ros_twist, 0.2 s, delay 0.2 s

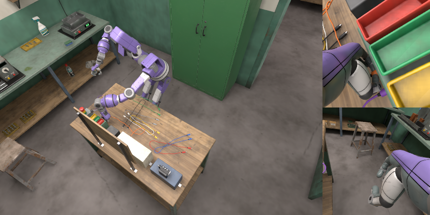R 421 -351 943, 11 22 -97, 91 -42 0, 13, tips 17 27 106, 17 67 108, 7 44 75, -10 40 66. L 646 124 852, 17 -39 -90, 23 -88 42, 0, tips 17 -37 105, 18 -59 107, 6 -45 63, -10 -43 56. Base. Camera 797 1336 2427, -33 -49 -81, -76 64 -8

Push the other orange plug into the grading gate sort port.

right_twist: {linear: {x: 0.000, y: 0.000, z: 0.000}, angular: {x: 0.00, y: 0.00, z: 0.00}}
right_gripper: {position: 0.013}
right_thumb: {thumb_x: 0.000, thumb_y: 0.000, thumb_z: 0.000}
right_index: {index_x: 0.000, index_y: 0.000, index_z: 0.000}
right_middle: {middle_x: 0.000, middle_y: 0.000, middle_z: 0.000}
right_ring: {ring_x: 0.000, ring_y: 0.000, ring_z: 0.000}
left_twist: {linear: {x: 0.000, y: 0.000, z: 0.000}, angular: {x: 0.00, y: 0.00, z: 0.00}}
left_gripper: {position: 0.000}
left_thumb: {thumb_x: 0.000, thumb_y: 0.000, thumb_z: 0.000}
left_index: {index_x: 0.000, index_y: 0.000, index_z: 0.000}
left_middle: {middle_x: 0.000, middle_y: 0.000, middle_z: 0.000}
left_ring: {ring_x: 0.000, ring_y: 0.000, ring_z: 0.000}
cmd_vel: {linear: {x: 0.000, y: 0.000}, angular: {z: 0.00}}
